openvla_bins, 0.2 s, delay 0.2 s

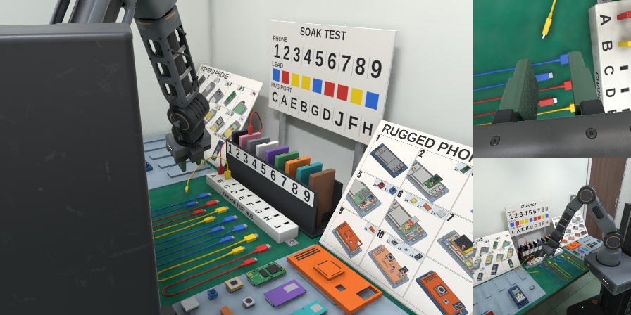R -124 7 963, -11 57 81, 84 -39 38, 32. Base. Camera 1307, 0 -92 -39

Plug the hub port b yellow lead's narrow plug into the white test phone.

128 128 128 128 128 128 87 128 128 128
